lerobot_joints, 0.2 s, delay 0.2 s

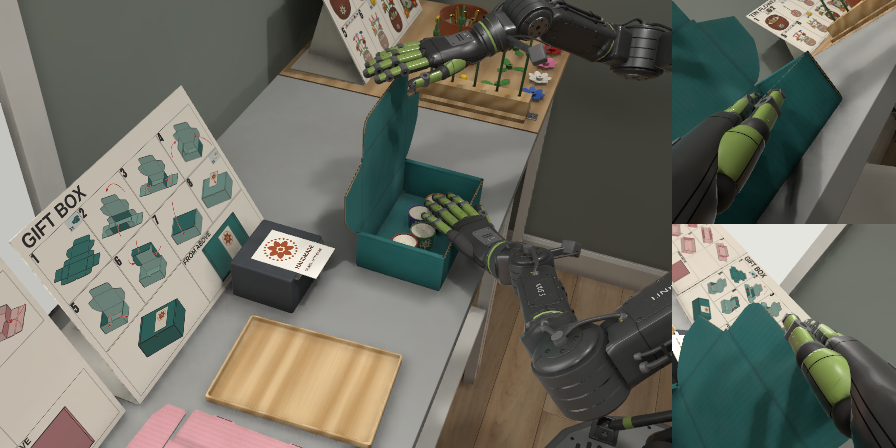R joints 57 28 -47 98 49 -55 12, 595 -31 248, 34 28 -90, 68 58 44, 30, tips 56 104 74, 27 144 97, 5 154 102, -17 144 98, -40 123 85. L joints 50 39 -94 103 -22 -31 86, 474 21 2, 38 -30 -88, -67 56 -48, 31, tips 55 -104 74, 27 -146 94, 4 -153 102, -18 -145 97, -40 -123 85. Torso joints 458. Base. Camera 265 1055 948, 30 -70 -65, -91 -41 1
{"right_j1.pos": 57.2, "right_j2.pos": 28.2, "right_j3.pos": -46.8, "right_j4.pos": 97.9, "right_j5.pos": 49.3, "right_j6.pos": -54.7, "right_j7.pos": 12.4, "right_grip.pos": 31, "right_thumb_x.pos": 55.6, "right_thumb_y.pos": 103.6, "right_thumb_z.pos": 74.3, "right_index_x.pos": 27.1, "right_index_y.pos": 143.6, "right_index_z.pos": 97.0, "right_middle_x.pos": 4.6, "right_middle_y.pos": 153.5, "right_middle_z.pos": 101.8, "right_ring_x.pos": -17.4, "right_ring_y.pos": 144.4, "right_ring_z.pos": 97.7, "right_little_x.pos": -40.2, "right_little_y.pos": 122.7, "right_little_z.pos": 85.3, "left_j1.pos": 50.5, "left_j2.pos": 38.9, "left_j3.pos": -93.8, "left_j4.pos": 103.2, "left_j5.pos": -22.5, "left_j6.pos": -30.9, "left_j7.pos": 85.8, "left_grip.pos": 32, "left_thumb_x.pos": 55.4, "left_thumb_y.pos": -104.1, "left_thumb_z.pos": 74.3, "left_index_x.pos": 26.6, "left_index_y.pos": -145.7, "left_index_z.pos": 94.0, "left_middle_x.pos": 4.2, "left_middle_y.pos": -153.5, "left_middle_z.pos": 101.7, "left_ring_x.pos": -17.9, "left_ring_y.pos": -145.1, "left_ring_z.pos": 97.2, "left_little_x.pos": -40.1, "left_little_y.pos": -122.6, "left_little_z.pos": 85.4, "t1.pos": 458.5, "forward.pos": 0.0, "left.pos": 0.0, "turn_left.pos": 0.0}

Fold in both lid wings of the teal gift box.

{"right_j1.pos": 57.9, "right_j2.pos": 26.9, "right_j3.pos": -47.1, "right_j4.pos": 95.3, "right_j5.pos": 49.3, "right_j6.pos": -53.6, "right_j7.pos": 11.1, "right_grip.pos": 31, "right_thumb_x.pos": 55.9, "right_thumb_y.pos": 103.9, "right_thumb_z.pos": 74.5, "right_index_x.pos": 27.2, "right_index_y.pos": 143.5, "right_index_z.pos": 97.0, "right_middle_x.pos": 3.9, "right_middle_y.pos": 153.2, "right_middle_z.pos": 102.1, "right_ring_x.pos": -17.3, "right_ring_y.pos": 144.2, "right_ring_z.pos": 97.7, "right_little_x.pos": -40.2, "right_little_y.pos": 122.8, "right_little_z.pos": 85.2, "left_j1.pos": 50.4, "left_j2.pos": 38.1, "left_j3.pos": -95.4, "left_j4.pos": 100.9, "left_j5.pos": -23.7, "left_j6.pos": -30.1, "left_j7.pos": 88.0, "left_grip.pos": 31, "left_thumb_x.pos": 54.9, "left_thumb_y.pos": -103.8, "left_thumb_z.pos": 74.3, "left_index_x.pos": 27.0, "left_index_y.pos": -143.1, "left_index_z.pos": 97.4, "left_middle_x.pos": 4.3, "left_middle_y.pos": -153.2, "left_middle_z.pos": 101.9, "left_ring_x.pos": -17.9, "left_ring_y.pos": -145.1, "left_ring_z.pos": 97.1, "left_little_x.pos": -40.0, "left_little_y.pos": -122.1, "left_little_z.pos": 85.8, "t1.pos": 457.2, "forward.pos": 0.1, "left.pos": 0.0, "turn_left.pos": 0.0}
